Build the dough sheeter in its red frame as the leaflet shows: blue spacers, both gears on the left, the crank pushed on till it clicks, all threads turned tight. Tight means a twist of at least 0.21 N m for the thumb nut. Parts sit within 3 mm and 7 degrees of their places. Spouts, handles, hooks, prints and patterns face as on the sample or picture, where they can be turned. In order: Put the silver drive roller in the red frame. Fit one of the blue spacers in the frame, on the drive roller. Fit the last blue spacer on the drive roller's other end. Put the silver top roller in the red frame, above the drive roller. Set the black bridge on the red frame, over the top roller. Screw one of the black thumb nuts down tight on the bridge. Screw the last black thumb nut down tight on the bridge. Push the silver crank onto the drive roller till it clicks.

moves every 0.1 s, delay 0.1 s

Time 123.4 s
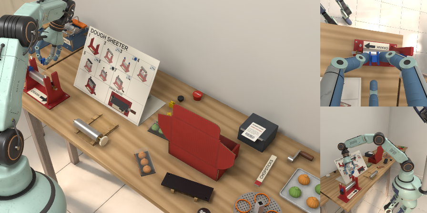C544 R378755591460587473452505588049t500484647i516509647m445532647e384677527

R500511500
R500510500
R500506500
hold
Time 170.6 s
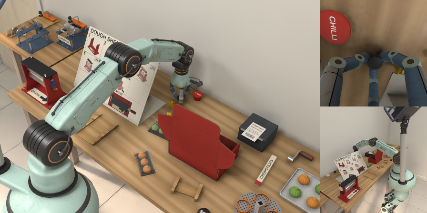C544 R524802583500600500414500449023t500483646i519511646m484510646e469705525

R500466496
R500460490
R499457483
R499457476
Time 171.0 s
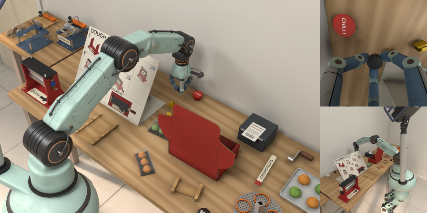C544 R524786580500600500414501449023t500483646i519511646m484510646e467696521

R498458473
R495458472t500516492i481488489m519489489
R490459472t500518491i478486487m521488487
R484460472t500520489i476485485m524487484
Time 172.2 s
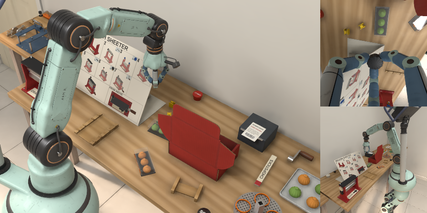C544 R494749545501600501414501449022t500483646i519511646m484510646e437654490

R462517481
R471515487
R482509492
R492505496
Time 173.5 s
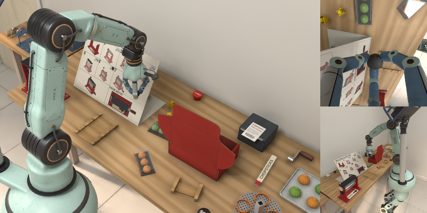C544 R477756539500600500414500450022t500483646i519511646m484510646e425649484

B506524494
B507527493
B508530492
B509533491
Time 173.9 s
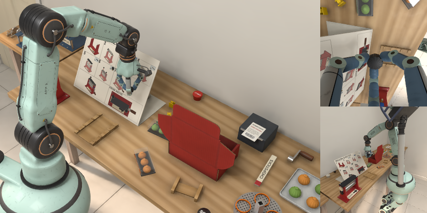C544 R470756545500600500413500451022t500483646i519511646m484510646e418649491

B509535491
B509537491
B509537491
B510537491
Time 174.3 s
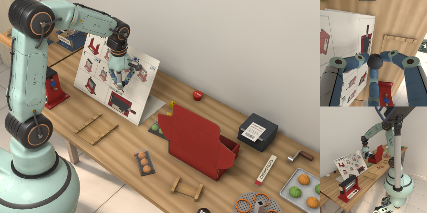C544 R461756554500600500411500454022t500483646i519511646m484510646e407649501

Rt501520489i474485484m524485484 B510536491
B509535491
B508533491
B508531492
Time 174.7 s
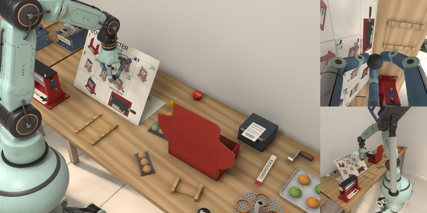C544 R451756564500600500410500456022t500483646i518511646m484510646e396649512

B508528493
B506524494
B505521494
B504517495
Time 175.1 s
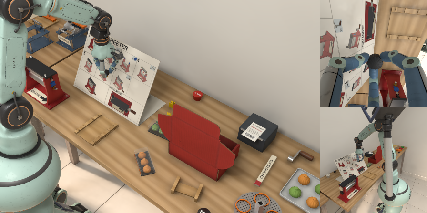C544 R444756572500600500409500458022t500483646i518511646m484509646e387649522

B503512497
B502507499
hold
hold
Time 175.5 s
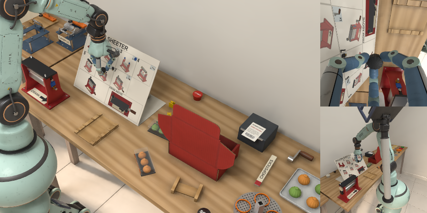C544 R440756576500600500409500459022t500483646i518511646m484509646e384649526

hold
hold
hold
R490500505500497500500
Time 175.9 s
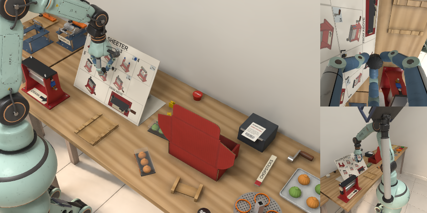C544 R441756576500600500409500459022t500483646i518511646m484509646e384649526

R478500509500493500500
R464499515500489500500
R454499520500486500500
R450498523500484500500
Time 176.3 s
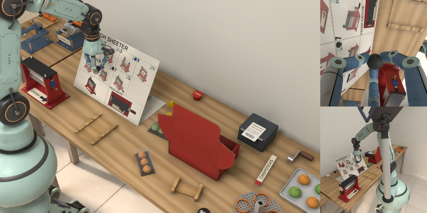C544 R432756580500600500413500450022t500483646i518511646m484509646e380648525

R449497523500484501500
R449498523500484501500
R450497523500484501500
R450497523501484501500t501520490i475484484
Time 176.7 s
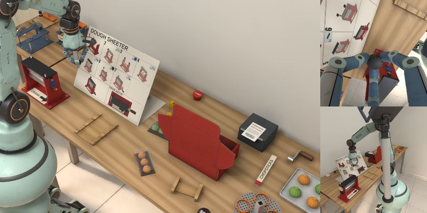C544 R410755590501600499428500431022t500483646i518511646m484509646e376647523

R450497523501484501500
R449497523500484501500
R449498524500484501500
R450500523500484501500
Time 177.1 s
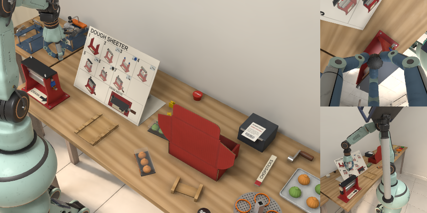C544 R388753600501600500446500416022t500483646i518511646m484509646e374647525

R450502523500484501500
R450505523500484501500
R451507522500485501500
R461507518501488501500
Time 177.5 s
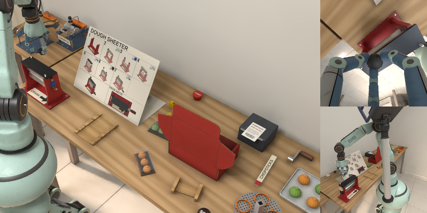C544 R366754610501600499468500405022t500483646i518511646m484509646e371649534

R472505512501491501500
R485503506500495501500
hold
R500500501
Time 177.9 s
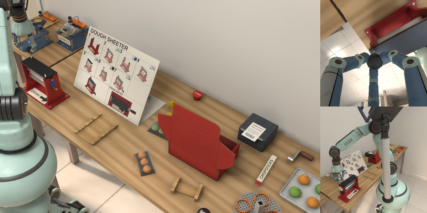C544 R353757616501600500482500402022t500483646i518511646m484509646e367652541

hold
Rt501520489i475484484m525486484
R500501501499500500500
R500502502496500499500
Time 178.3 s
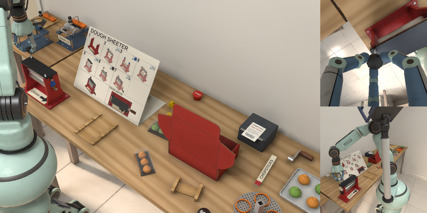C544 R353757616500600500482500402022t500483646i519510646m484510646e367652541

R499504503493500498500
R499506504491500497500
R499505503492500497500
R499504502494500497500
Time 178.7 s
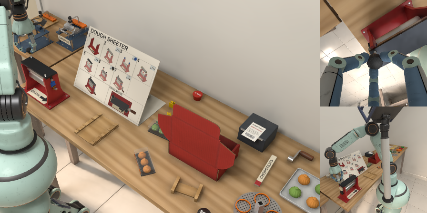C544 R353759617504599489481490402022t500483646i519510646m484510646e366655547

R499504502493500497500
R498505503491500497500
R499505503494500498500
R500504502
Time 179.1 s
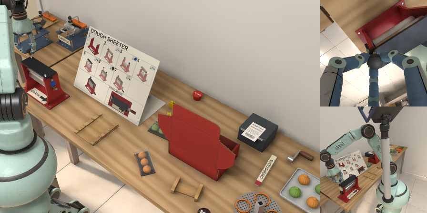C544 R353760618508597478481480404022t500483646i519510646m484510646e364659555

R501502499
R501501497500500500500
R501501497
R501502497501500500500
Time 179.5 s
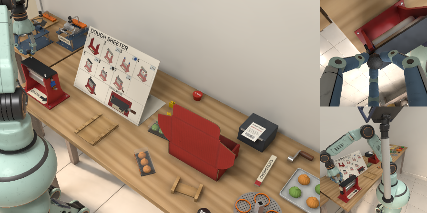C544 R353761617508597477481479404022t500483646i519510646m484510646e364660556

R502501496506500502500
R502500496512500505500
R502499496515500506500t501520489m524486484
R501500496514500505500t501520489
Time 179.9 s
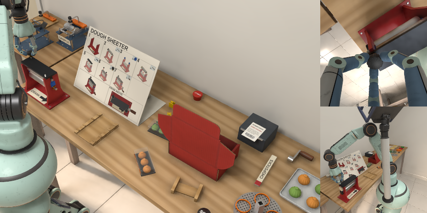C544 R354762616504599489481490402022t500483646i519510646m484510646e365656550

R500502498509500503500t501520489
R500503500t501520489
R500502501t501520489
R500501501t501520489
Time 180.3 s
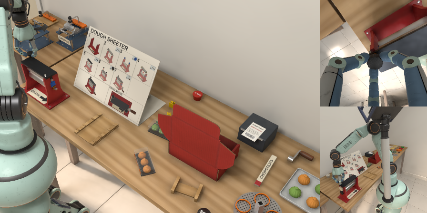C544 R354763616500600500482500402022t500483646i519511646m484510646e367653543

Rt501520489i474484483m524485484
Rt501520489
R500501501500502500500t501520489
R500501501500512500500t501520490
R500501501500524500500t501520490i475484484
R500501501500537500500t501520490
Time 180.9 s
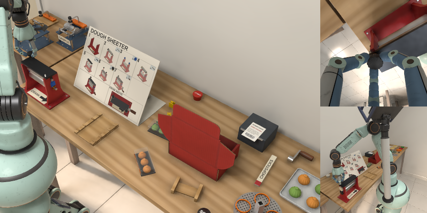C544 R354763616500600500474500403022t500483646i519511646m484510646e367653543

R500501500500548500500t501520490
R500501500500553500500t501520489m523485484
R499501500500554500500t501520489i474485483
R499501500499554500500t501520489
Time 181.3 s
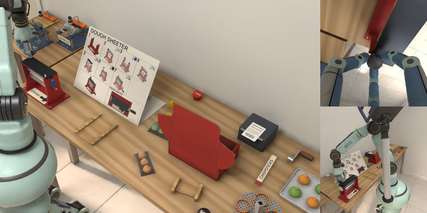C544 R354763616501600501421501439022t500483646i519510646m484510646e367653543

R499501501499554500500t502521489
R498501501500554500500t502521489m523486485
R498501501501553500500t502521489
R498501501500554501500t502521489
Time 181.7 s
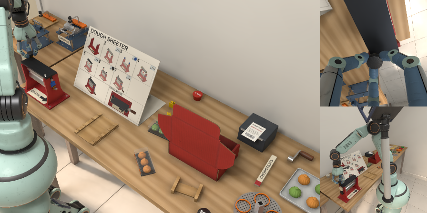C544 R354763616502600500401502514022t500482646i519509646m485509645e367653543

R498501501500555501500t502521489
R498500501500554500500t502521489i474487484
R497500502500554500500t502522489m522487485
R497501502500554500500t502522489
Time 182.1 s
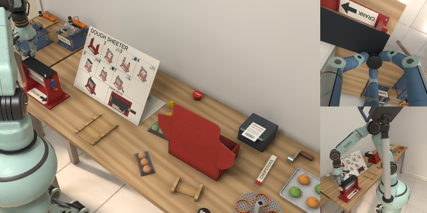C544 R354763615502600499442502581022t500482647i519509645m484508646e367653543

R498500502501554500500t502522488
R498500503501554500500t502522488
R498500503501554501500t502522488
R498500503501555501500t501522488i476486484m524488485
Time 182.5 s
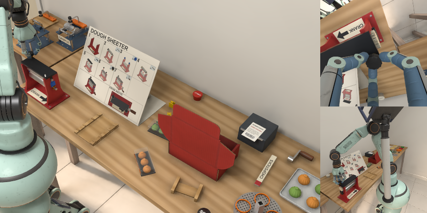C544 R354763615502600499517501598022t500481647i517510645m483508646e367653544

R499500503500554500500t501522488
R499500503500554500500t501522489i477484485m525489485
R499500503501554500500t501522489
R500500503501553500500t501521489i478483485m526489485
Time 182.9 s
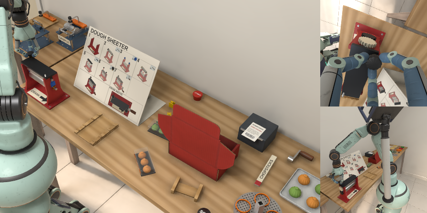C544 R354763615501600498584501555022t500482646i516511645m482507646e367653544

R500500503500554500500t501521489
R500500503500554499500
R500500503500553499500t501522489
R500500502501554500500
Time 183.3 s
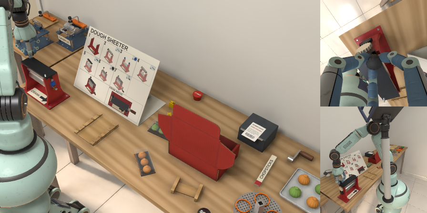C544 R354763615500600498598500478022t500482646i516511645m482508646e367653544

R500500502501553500500
R500500502500546500500
R500500502500537500500
R500500501500521500500
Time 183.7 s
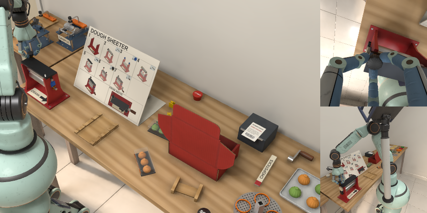C544 R354763615500600499556500417022t500483646i517511646m483509646e367653543

R500500501500508500500t501520489i478481484m526488484
hold
hold
R500500501500499500500t501516492i482486489m520490489
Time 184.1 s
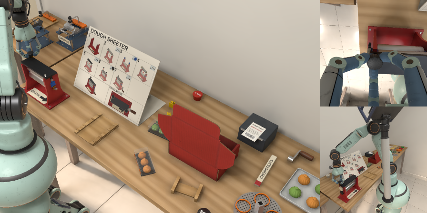C544 R354763616500600500539500408022t500483646i518511646m483510646e367653543

R500500501500497500500t500505498i494495497m507496497
R501500501500489500500t500499500i501500500m499500500
R501500501500477500500t500497500i502501500m497502500
R500500501500463500500t500496500i504501500m497503500
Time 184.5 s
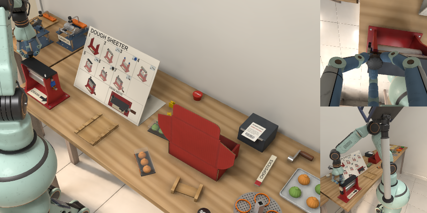C544 R354763616500600500550500413026t500482647i518512646m481510646e367653543

R500500500501451500500
R500500500501446500500i501500500
R501500500501446500500i499500500
R500500500501446500500t500498500m501499500
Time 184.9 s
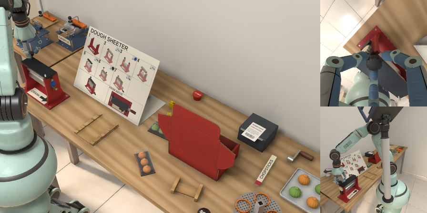C544 R354763616500600500595500469032t500478647i521513646m478513646e367653543

R500500500501445500500
R500500500501445500500t500498500i500499500m500499500
R500500500501445500500
R500500500500445500500t500499500i501500500
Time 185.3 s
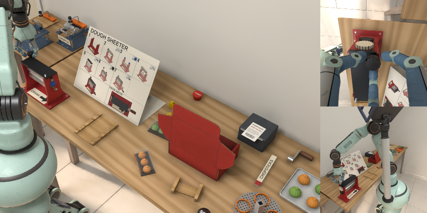C544 R354763616499600500587501549032t500476647i520513646m479512647e367653543

R500500500500445500500
R500500500501445500500t500499500m500501500
R500500500501446500500
R500500500501446500500
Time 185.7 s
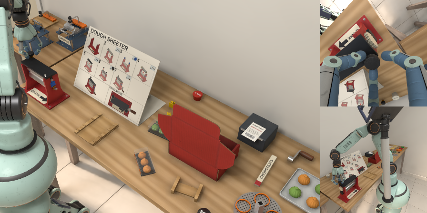C544 R354763616499600500522500598033t500475647i521513646m479512647e367653543

R500500500501445500500
R500500500501445500500
R500500500501445499500
R500500500501445499500
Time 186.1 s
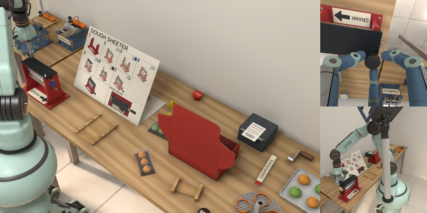C544 R354763616498600500443499582034t500475647i521513646m479513647e367653543

R500500500500446500500
R500500500500445500500
R501500500501445500500
R500499499501446500500
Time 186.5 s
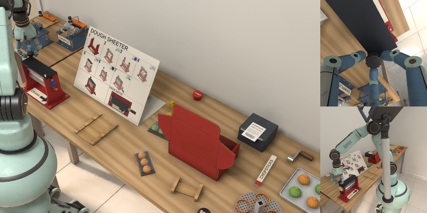C544 R354763616499600499401499514034t500475647i521513646m479513647e367653544

R500499499501445500500
R500500500501444500500
R500500500501445499500
R500500500501445499500
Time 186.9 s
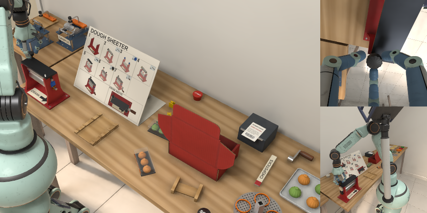C544 R354762616499600499423499436034t500475647i521513646m479513647e367653543

R500500500500446500500
R500500500500453500500
R500500500501463500500
R500500500501479500500
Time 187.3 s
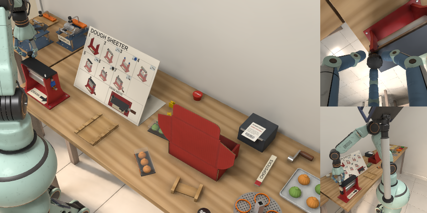C544 R354762616500600499487499401034t500475647i521513646m479513647e367653543

R500500500500493500500
hold
hold
Rt500505500i497498500m504497500
R501500500500501500500
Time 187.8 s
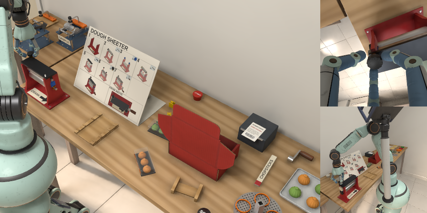C544 R354762616500600499499499400034t500475647i521513646m479513647e367653543

R501500500500503500500t500505500m504497500
R500500500500507500500t500505500i497498500m501500500
R500500500500517500500t500505500i501500500
R500500500500528500500t500501500i499500500m502498499
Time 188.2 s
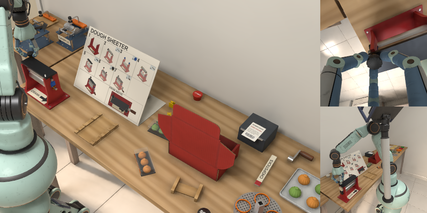C544 R354762616500600499493499400027t500480647i519511646m481511647e367653543

R500500499500540500500t500508496i489494495m512491494
R500500499499549500500t500515491i478489488m522486487
R500500500499553500500t500521488i473486483m527484483
R500500500500554500500m526485483
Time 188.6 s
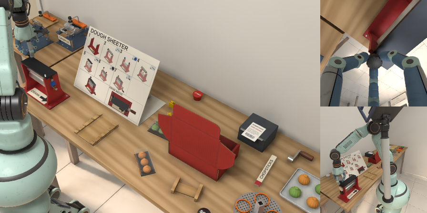C544 R354762615500600499440499420023t500482647i518510646m483510646e367653543

R500499500500554500500
R500499500499553500500m524485484
R499499500499554500500
R499499500500555500500
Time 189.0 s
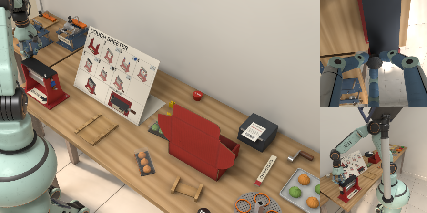C544 R354763615500600499401500488022t500482646i518510646m484510646e367653543

R499499500500554500500
R499499501500553500500
R499499501499554500500
R499499501499555500500
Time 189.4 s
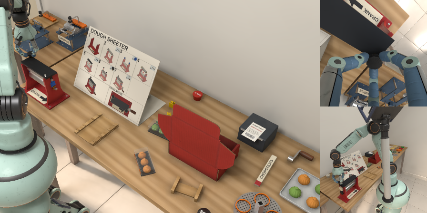C544 R354763615500600500423500564022t500482646i518509646m484510646e367653543

R499499501500554500500
R500499501500553500500
R500499502500554500500
R500499502500554500500
